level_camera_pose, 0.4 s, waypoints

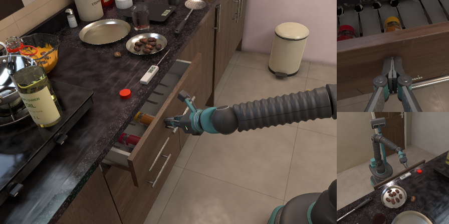R -48 705 705, -71 48 51, 58 0 81, 0. Camera 778, -5 68 73, 100 7 0
R488676426429548551558500581000

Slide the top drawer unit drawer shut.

R471677434424534556560501580000
